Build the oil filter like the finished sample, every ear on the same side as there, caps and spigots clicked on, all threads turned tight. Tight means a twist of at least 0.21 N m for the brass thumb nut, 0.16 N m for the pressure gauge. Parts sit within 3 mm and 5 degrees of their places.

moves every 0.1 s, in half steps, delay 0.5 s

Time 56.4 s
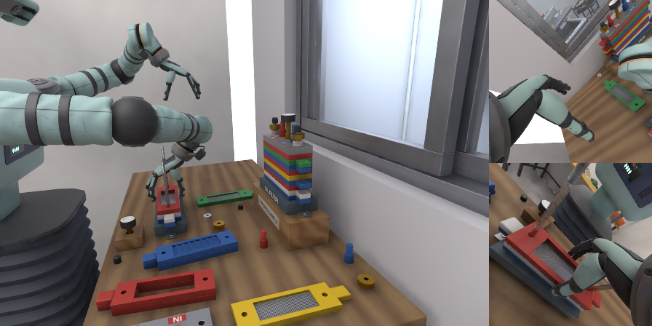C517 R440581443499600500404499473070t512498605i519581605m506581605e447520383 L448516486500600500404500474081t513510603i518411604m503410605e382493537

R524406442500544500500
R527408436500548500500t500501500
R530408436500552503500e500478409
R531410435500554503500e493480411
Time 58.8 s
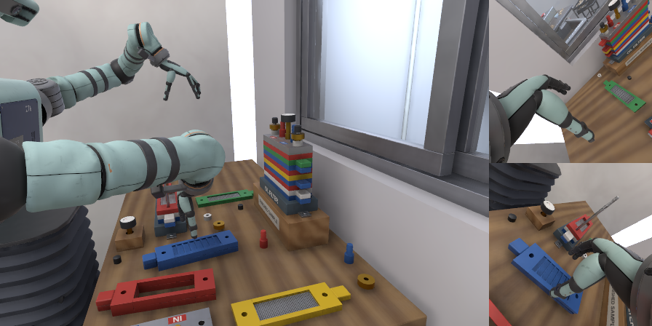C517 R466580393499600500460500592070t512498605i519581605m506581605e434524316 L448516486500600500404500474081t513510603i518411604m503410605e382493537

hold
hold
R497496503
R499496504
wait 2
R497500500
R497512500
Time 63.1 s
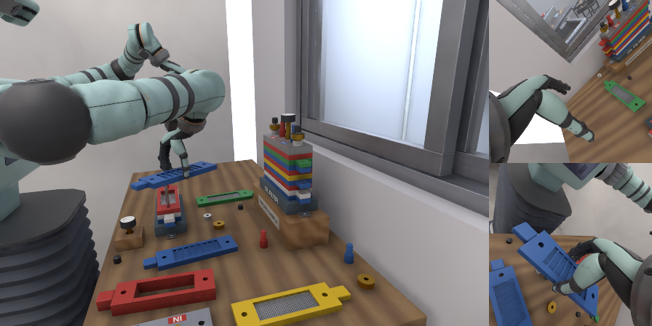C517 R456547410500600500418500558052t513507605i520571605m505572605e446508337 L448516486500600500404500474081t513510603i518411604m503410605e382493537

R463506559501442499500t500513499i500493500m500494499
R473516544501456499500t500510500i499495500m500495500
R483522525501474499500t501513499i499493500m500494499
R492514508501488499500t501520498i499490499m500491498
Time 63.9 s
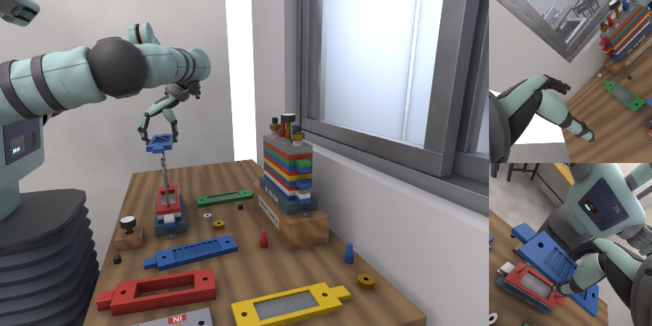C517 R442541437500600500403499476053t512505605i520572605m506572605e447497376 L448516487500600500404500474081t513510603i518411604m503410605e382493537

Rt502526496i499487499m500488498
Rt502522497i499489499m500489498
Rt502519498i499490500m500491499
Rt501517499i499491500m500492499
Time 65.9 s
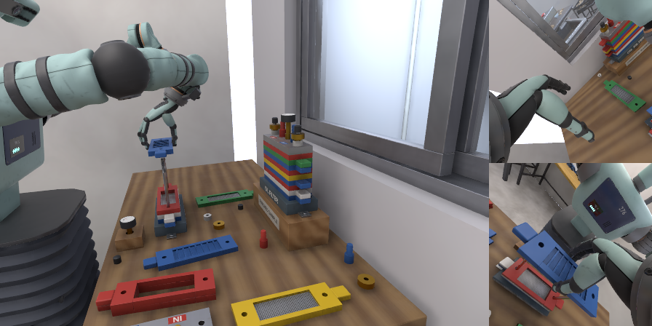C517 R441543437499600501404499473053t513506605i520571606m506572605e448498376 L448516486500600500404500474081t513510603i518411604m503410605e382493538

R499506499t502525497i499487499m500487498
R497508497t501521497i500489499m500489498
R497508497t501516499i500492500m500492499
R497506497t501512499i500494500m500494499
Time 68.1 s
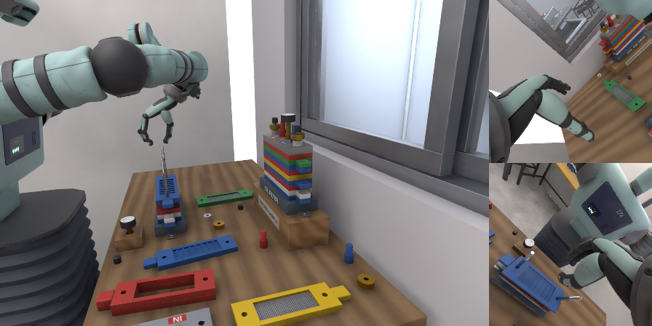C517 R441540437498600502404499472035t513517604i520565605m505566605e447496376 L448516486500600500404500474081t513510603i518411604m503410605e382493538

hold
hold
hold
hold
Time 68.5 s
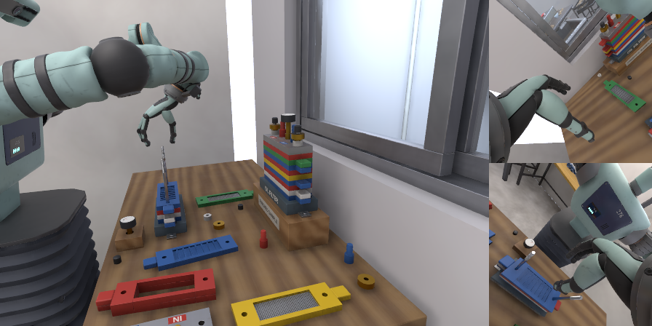C517 R441540437498600502404499472049t512508605i520570605m505570605e447496376 L448516486500600500404500474081t513510603i518411604m503410605e382493538

R511494480500490500500t500497500i500503500m500503500
R530492459500480500500t500492500i500509500m500509500
R550488436500470500500t500490500i500510500m500510500
R564488419499460499500
R571490412499454499500
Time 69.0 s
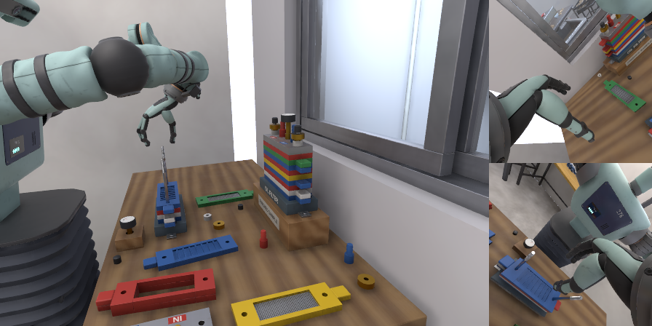C517 R441540437498600502404499472049t512508605i520570605m505570605e447496376 L448516486500600500404500474081t513510603i518411604m503410605e382493538

R572496411499454499500
R572508411500454497500
R571524412500454497500
R569538414497456497500
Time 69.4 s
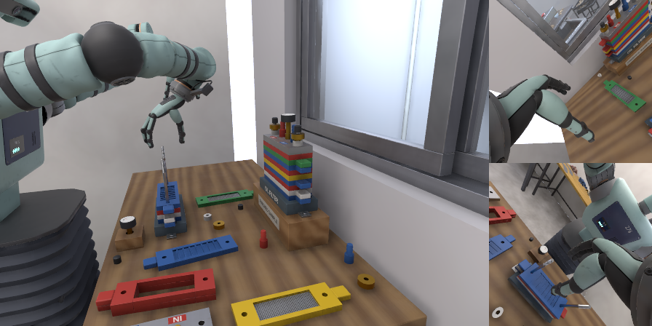C517 R452539425498600501412499452068t512499605i520580606m505580605e446488371 L448516486500600500404500474081t513510603i518411604m503410605e382493538

R568546415497456497500
R567550419499456496500
R567552419500458497500
R565552418500458497500
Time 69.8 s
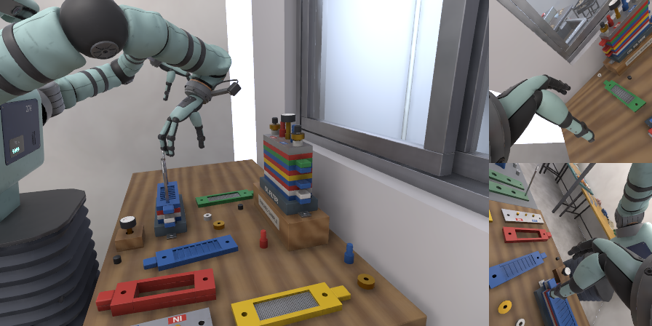C517 R468542406498600501434500425070t512498604i520580606m505581605e444481366 L448516486500600500404500474081t513510603i518411604m503410605e382493538

R565552418500458497500
R565552421500458497500
R565552421499458496500
R567552419499458496500
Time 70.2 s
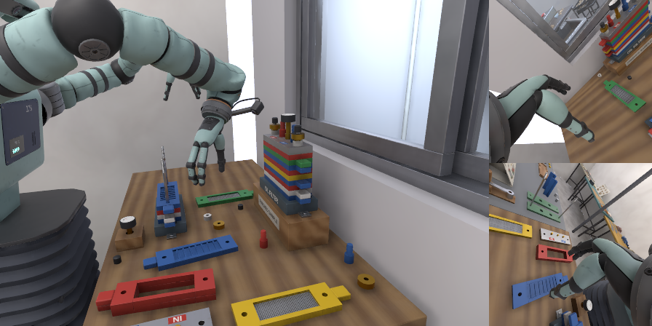C517 R483553389498600501461500408070t512498604i520580606m505581605e445484360 L448516486500600500404500474081t513510603i518411604m503410605e382493538

R565552421500458497500
R562554424500460497500
R558554431500462497500
R540550452500474497500
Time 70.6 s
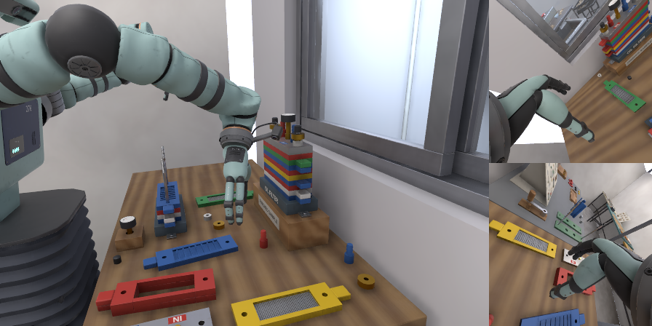C517 R498565371499600500491500400070t512498605i520580606m505581605e447490352 L448516486500600500404500474081t513510603i518411604m503410605e382493538

R520542475501486496500
R506524492
hold
hold
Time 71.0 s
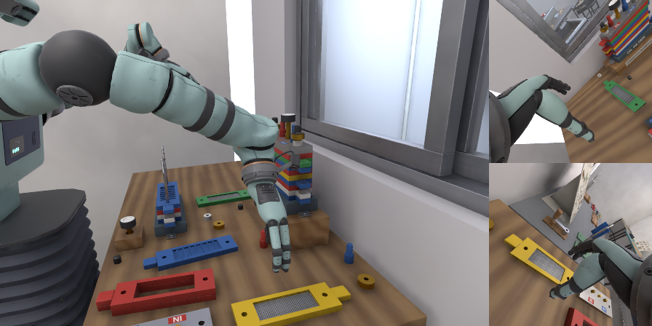C517 R512577355498600500521500402070t512498605i520580606m505581605e447500346 L448516486500600500404500474081t513510603i518411604m503410605e382493538

hold
hold
hold
hold
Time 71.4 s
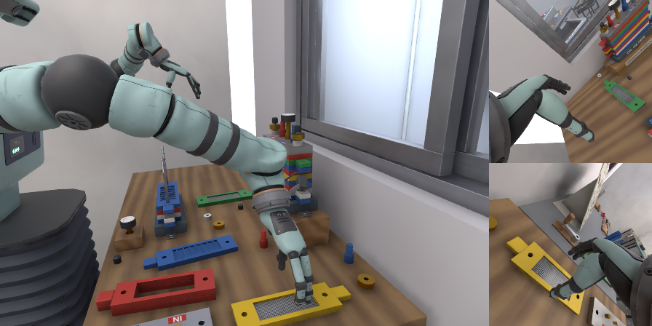C517 R515583352500600500527500404070t512498605i520580605m505581605e448504344 L448516486500600500404500474081t513510603i518411604m503410605e382493538

R499496501
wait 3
R497512500500498500500
R497528500
R497534500
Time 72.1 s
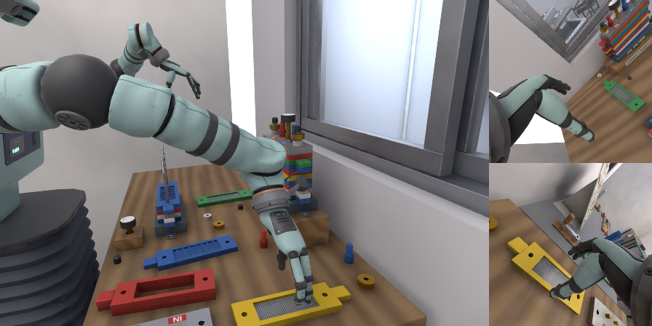C517 R515583352500600500527500404070t512498605i520580605m505581605e448504345 L448516486500600500404500474081t513510603i518411604m503410605e382493538

R497532500
R497528500
R497522500
R497512500
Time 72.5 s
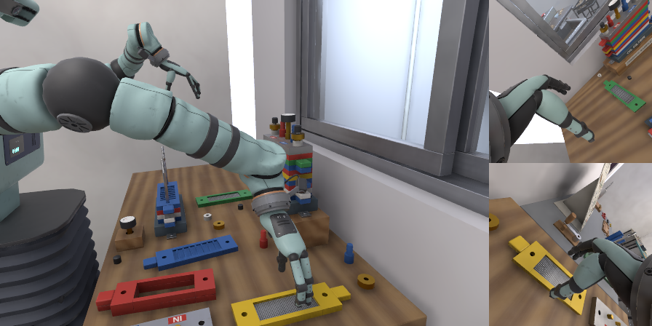C517 R515586352500600500528500404070t512498605i520580605m505581605e448507345 L448516486500600500404500474081t513510603i518411604m503410605e382493537

hold
hold
hold
hold
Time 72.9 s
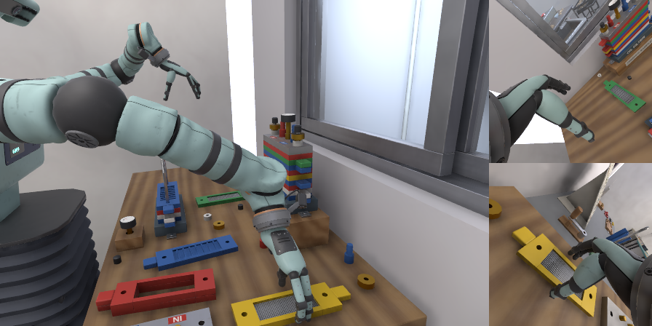C517 R515593352500600500527500404070t512498605i520580605m505581605e449512347 L448516486500600500404500474081t513510603i518411604m503410605e382493538

R497498500t500505500i500495500m500494500
Rt500511500i500490500m500490500
R497498500t501513501i499494501m500493500
Rt501500500i500500499m500499500
Rt501509500i500495500m500495500
Rt502531494i499483498m500483497
Rt504549483i498474496m499474493
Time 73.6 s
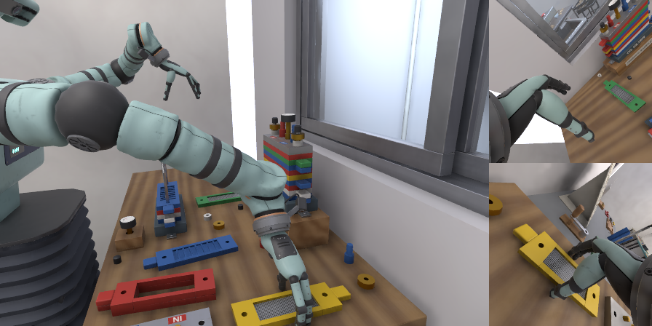C517 R515594352500600500528500404064t512500605i520578606m505577605e449512347 L448516486500600500404500474081t513510603i518411604m503410605e382493537

Rt505552479i498473495m499473491
R497494500t504547482m499474492
R497488500t503541487i499478497m500478494
R496470501t502533492i499482498m500482496
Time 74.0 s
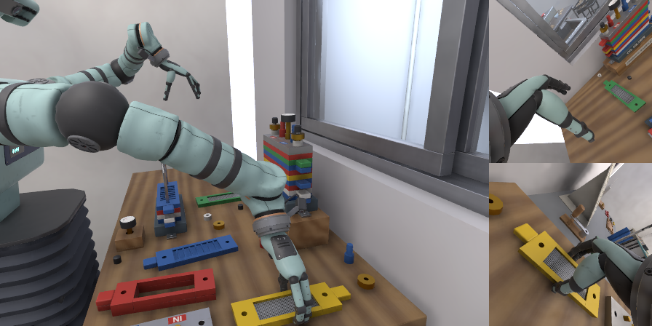C517 R515594352500600500528500404054t513506605i520573605m505573605e449512347 L448516486500600500404500474081t513510603i518411604m503410605e382493538

R490450507500496500500t500526495i499486499m500486497
R476428524500488500500t500517498i499490500m500490499
R459416544500478500500t499511499i500494500m500493499e489432477
R445422564499470501500t500509500i500495500m500494500e483436477
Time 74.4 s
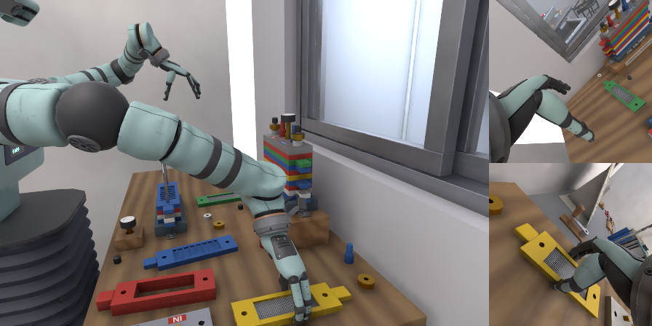C517 R515594352500600500527500404051t513508605i520572605m505572605e449512347 L448516486500600500404500474081t513510603i518411604m503410605e382493538

R436432575499464501500t500507500i500496500m500495500e482440484
R432438579500460500500t500510500m500494500
R431440581501460501500t501520498i499491500m500490498
R432442579500462503500t502533493i499485498m500484496
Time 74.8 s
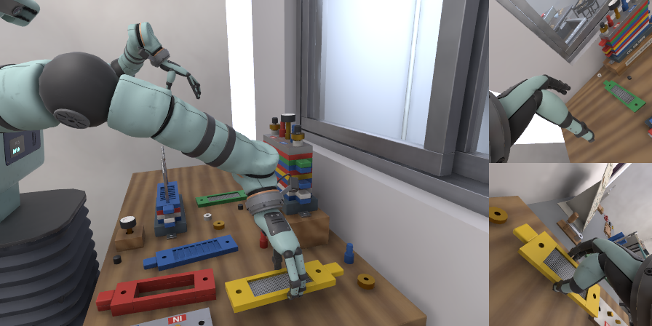C517 R511580357500600500536500407053t512507605i520572606m505572605e446499342 L449516486500600500404500474081t513510603i518411604m503410605e382493538

R433440581499460501500t503540489i498480497m500480494
R432438582499460501500t503538490i498482497m499481495
R431440581500460503500t503533493i499484498m499483496
R431440581501460501500t502527495i499487499m500486497
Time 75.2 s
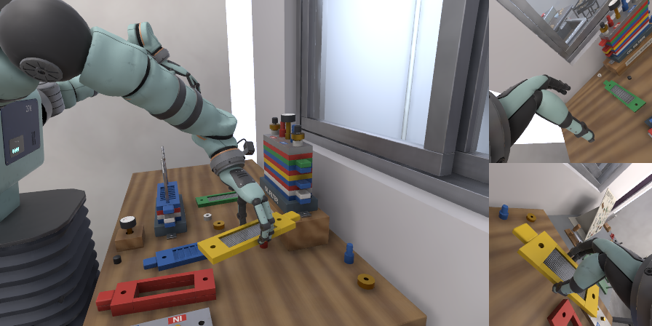C517 R497567374501600500561500421053t512506605i520572606m505572606e442487339 L448516486500600500404500474081t513510603i518411604m503410605e382493538

R432440579501460501500t501519498i500491500m500490498
R433440581500460503500t501514499i500494500m500492499
R432442582499460501500t501511499i500495500m500494499
R429454585500458500500t501508500i499496500m500495499
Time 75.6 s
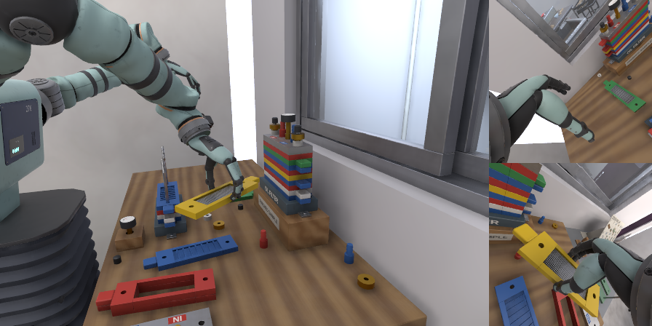C517 R482554392501600499582499443051t512507605i520571605m505571605e439477342 L448516486500600500404500474081t513510603i518411604m503410605e382493537

R426466588501456501500t501514499i499494500m500493499
R424480590501456501500t501522497i499490499m500489498
R424494590501456501500t502531495i499486499m499485497
R425502589500454500500t502531494
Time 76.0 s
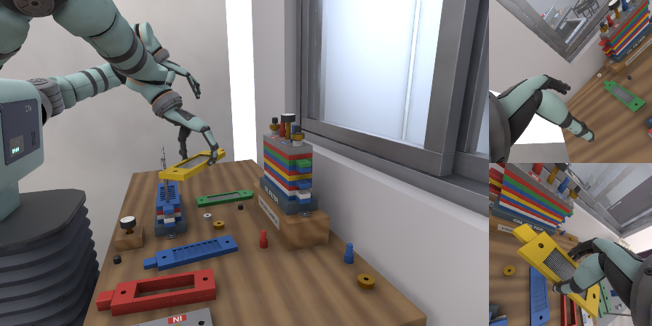C517 R468542409501600499595499470053t512506605i520572605m506572605e436468348 L448516486500600500404500474081t513510603i518411604m503410605e382493537

R428508583500458500500t502529495
R446516562501470501500t501526496i499487499m500486497
R469520537501480501500t501523497i499488499m500487498
R484514516501490501500t501521497i499490499m500489498
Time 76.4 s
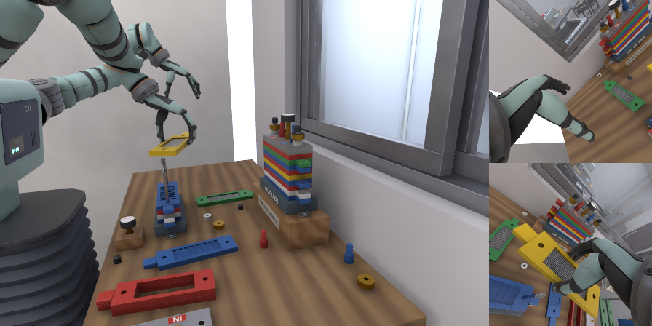C517 R452538428501600500600499502052t513506604i520572605m506571605e435465359 L448516486500600500404500474081t513510603i518411604m503410605e382493537

Rt501520498
Rt501519498i500491499m500490498
Rt501518498
Ri500492500m500491499
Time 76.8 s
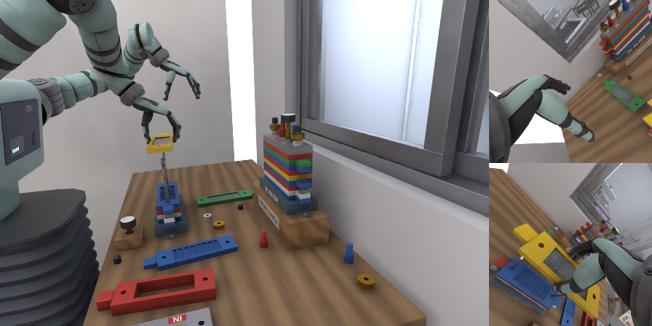C517 R441541442501600499597499525052t513507605i520572605m505571605e436466370 L448516487500600500404500474081t513510603i518411604m503410605e382493537

Rt501518498
hold
Rt501519498i499491500m500490498
Rt501520498i499490500m499489498
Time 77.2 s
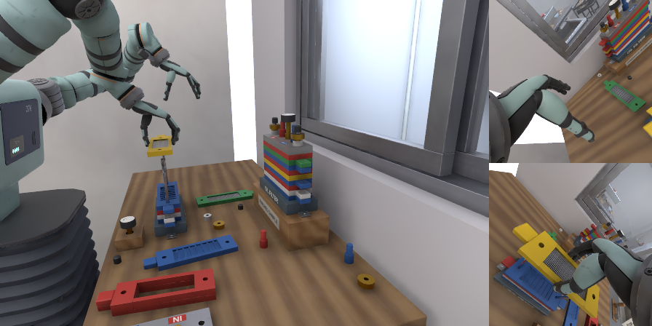C517 R440542443500600500596500527052t513506605i520572605m506571605e436467371 L448516486500600500404500474081t513510603i518411604m503410605e382493537

Rt501521498
Rt501522497i499489499m499488497
Rt501523497
Rt501525497i499488499m500487498
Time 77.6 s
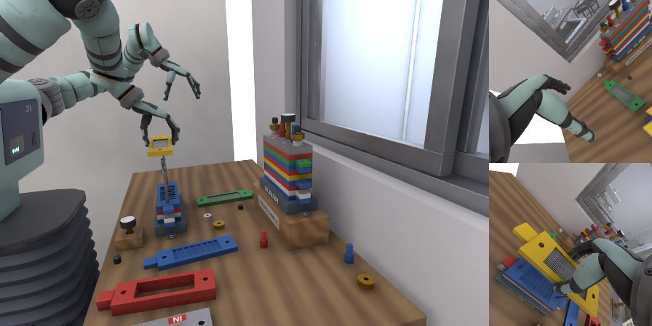C517 R440542443500600500596500527053t513506604i520572605m506572606e436467371 L448516486500600500404500474081t513510603i518411604m503410605e382493537

R499496496t501524497i499489499m500488498
Rt501523497
hold
hold
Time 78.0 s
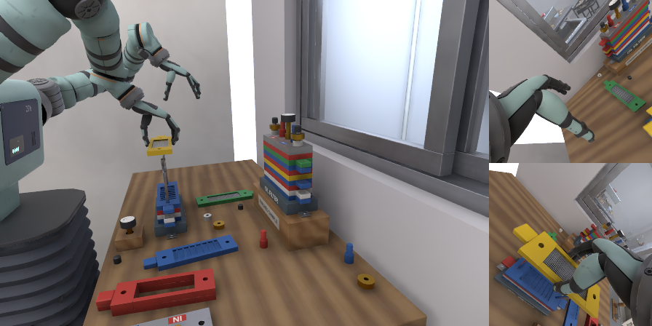C517 R440542443500600500596500527052t513506604i520571605m505571605e436467371 L448516486500600500404500474081t513510603i518411604m503410605e382493537

R499500499t501521498i500491500m500489498
R500504497503498500500
R500506497503496500500
R500506497t501523497i499490499
R499506499t501525496i499488499m500487497
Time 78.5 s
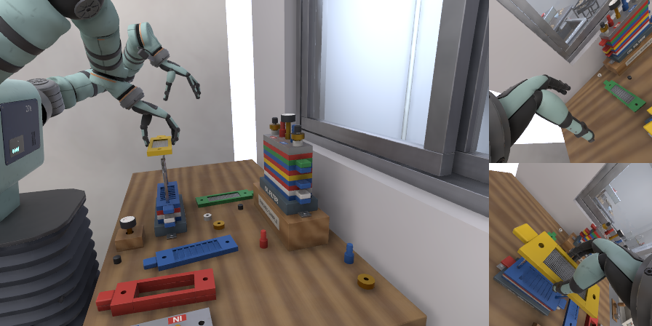C517 R440542443500600500596500527052t513506605i520571605m505571605e436467370 L448516486500600500404500474081t513510603i518411604m503410605e382493537

R499506499t501527496
R499506499t501526496
R499506499t501524497i499489499
R497506497
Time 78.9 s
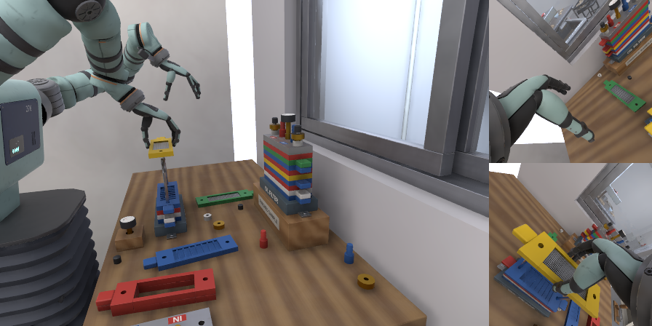C517 R441544443500600501596500528052t513506605i520571606m505571605e437468370 L448516486500600500404500474081t513510603i518411604m503410605e382493537

R497506497t501523497i499490499m499488498
R499508499
R499508499t501522497m500489498
R497506497t501521498i500491500
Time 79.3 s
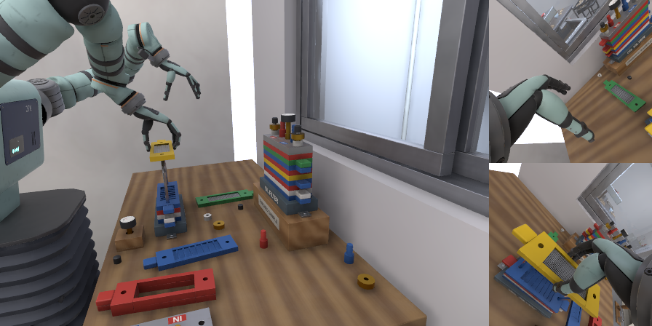C517 R441546443500600501596500528052t512506605i520571605m506571605e438469371 L448516486500600500404500474081t513510603i518411604m503410605e382493537

hold
hold
R499516499t501523497i499490499
R499538499t501525496i499488499m499487497
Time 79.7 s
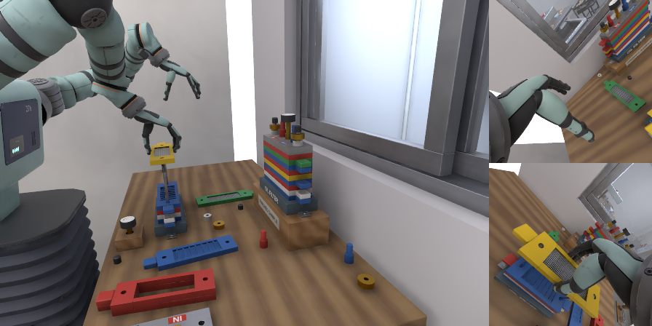C517 R441548443500600501596499528052t512506605i520571605m505571605e438470372 L448516486500600500404500474081t513510603i518411604m503410605e382493537

R499558499t501527496
R497570497t501526496
R499568496t501525496
R500558497t501524497m500488498
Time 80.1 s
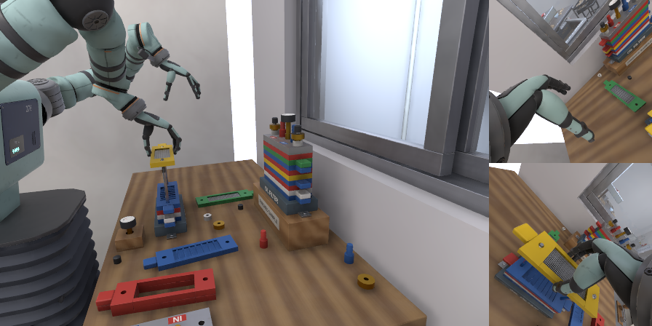C517 R441551443500600501596500528052t513506605i520572605m506571605e439472372 L448516486500600500404500474081t513510603i518411604m503410605e382493537

R499542499
R497528497t501517499i500492500m500491499
R497520497t500506500i500497500m500497500
R499516499t500499500i500501500m500501500
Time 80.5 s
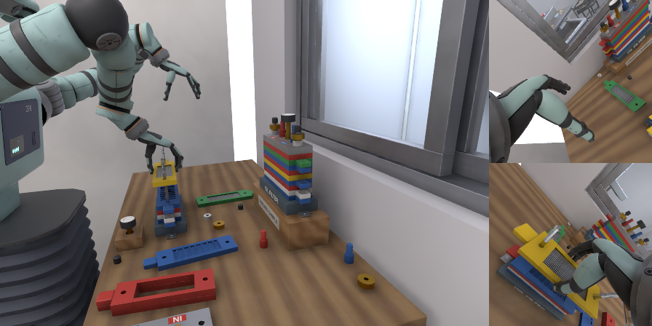C517 R441565443500600501596500528052t513506605i520571605m505571605e442480378 L448516487500600500404500474081t513510603i518411604m503410605e382493537

R499508499t500499500i500501500
Rt500499500i500502500m500502500
Rt500498500i500502500m500502500
Rt500495500i500505500m500506500
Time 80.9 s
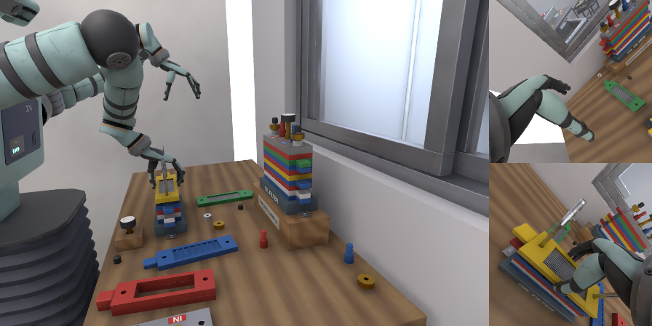C517 R441573443500600501596500528053t513506605i520572605m505572605e444486380 L448516486500600500404500474081t513510603i518411604m503410605e382493537

Rt500494500i500507500m500507500
hold
R499494499
R497476497
R499454496
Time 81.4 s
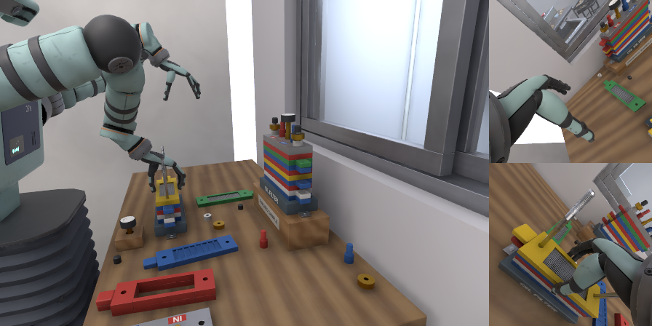C517 R441575443500600501596499528061t513502605i520575605m505575605e444487381 L448516486500600500404500474081t513510603i518411604m503410605e382493537

R500426492500504500500
R501410482500510500500
R507430451500528500500
R513464417500546500500
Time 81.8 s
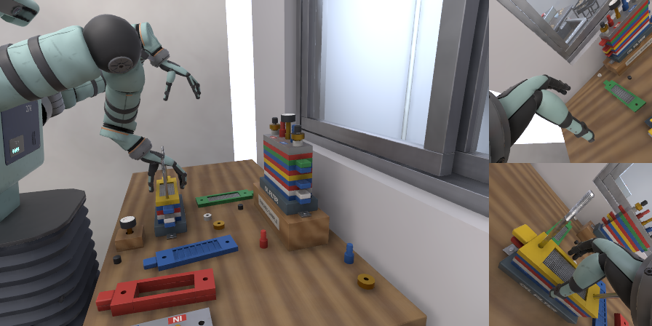C517 R441573443500600501596500528070t512497605i520581605m505581605e444486380 L448516486500600500404500474081t513510603i518411604m503410605e382493537

R517496398499556501500
R520518393499562501500e509512455
R521528391499562501500e511522452
R520530393497562500500e511522449
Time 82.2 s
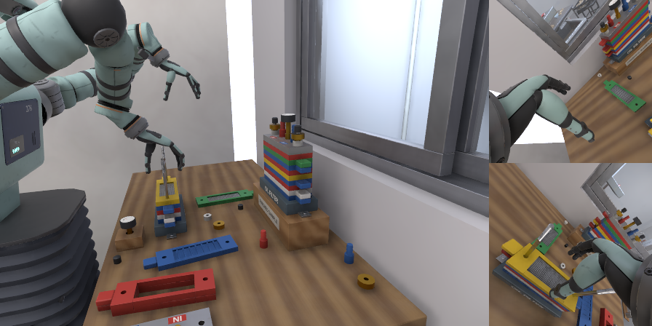C517 R442557438500600501598499518071t513497605i520581605m505581605e440474372 L448516487500600500404500474081t513510603i518411604m503410605e382493538

R518530391497562500500
R517528393499562499500
R518528391499562499500
R518530391497562500500
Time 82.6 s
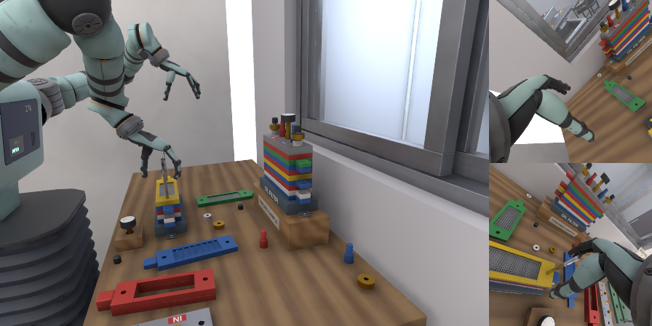C517 R446560415500600501597501474071t513497605i520581605m505581605e441475361 L448516486500600500404500474081t513510603i518411604m503410605e382493538

R520530393499562501500
R520530393499560501500
R518532397497558500500
R514534407499552499500
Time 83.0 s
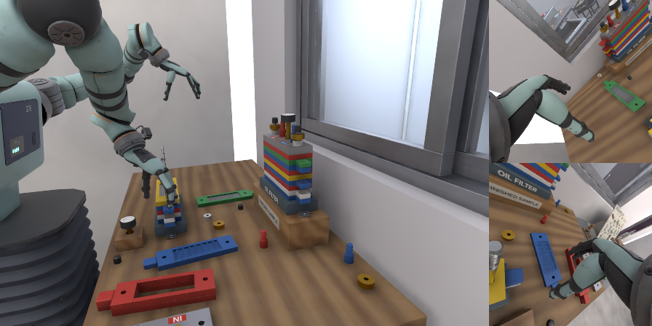C517 R450566392500600501575500434071t513497605i520581605m505581605e442480348 L448516486500600500404500474081t513510603i518411604m503410605e382493538

R510536436499536499500
R504534467499518499500
R500520489499508499500
hold
